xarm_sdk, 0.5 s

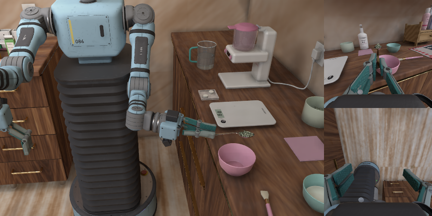R 553 -212 83, 0 0 -100, 0 -100 0, 120. L 543 387 102, 29 95 -9, 95 -29 -5, 8. Camera 1243 185 640, -84 7 -53, 9 100 -1
right.set_servo_cartesian([552.8, -212.3, 82.8, 179.9, 0.0, 0.0])
right.set_gripper_position(850)
left.set_servo_cartesian([543.1, 387.4, 102.0, -147.9, -84.2, 40.9])
left.set_gripper_position(57)

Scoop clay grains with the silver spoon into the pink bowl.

right.set_servo_cartesian([552.6, -211.8, 83.0, 180.0, 0.0, 0.0])
left.set_servo_cartesian([563.6, 352.5, 97.8, -153.3, -83.5, 45.4])
left.set_gripper_position(0)
